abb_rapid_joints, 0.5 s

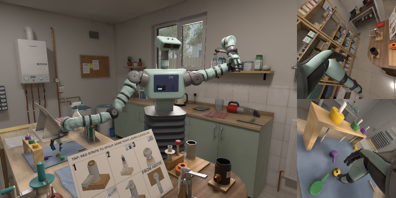R joints 25 27 74 56 -22 -75 71, 244 -747 61, 0 0 -100, -35 -94 0, 39, tips 12 14 104, 17 65 105, 3 65 106. L joints -7 104 50 118 137 -108 72, 319 366 561, 0 0 -100, -100 0 0, 81, tips 13 10 103, 18 -89 104, 3 -90 105. Torso joints 455. Base. Camera 1360 -246 571, -98 9 -17, 9 100 -1
T_ROB_R: MoveAbsJ [24.7,26.7,73.5,55.7,-22.1,-74.6,71.4], vmax, fine, tool0;
T_ROB_R: g_MoveTo 38.7;
T_ROB_R: Set_thumb [12.3,13.6,104.5];
T_ROB_R: Set_index [17.4,64.6,105.1];
T_ROB_R: Set_middle [3.0,65.4,105.6];
T_ROB_L: MoveAbsJ [-7.1,103.8,50.3,118.4,137.2,-108.4,71.8], vmax, fine, tool0;
T_ROB_L: g_MoveTo 80.6;
T_ROB_L: Set_thumb [12.7,10.3,103.3];
T_ROB_L: Set_index [17.8,-89.0,104.3];
T_ROB_L: Set_middle [3.4,-89.5,105.2];
Set_torso [454.9];
Set_base [0.0,0.0,0.0];

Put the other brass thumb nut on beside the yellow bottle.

T_ROB_R: MoveAbsJ [23.7,27.8,72.5,50.2,-23.5,-70.4,73.9], vmax, fine, tool0;
T_ROB_R: g_MoveTo 38.9;
T_ROB_R: Set_thumb [12.5,13.7,104.5];
T_ROB_R: Set_index [17.7,64.8,105.5];
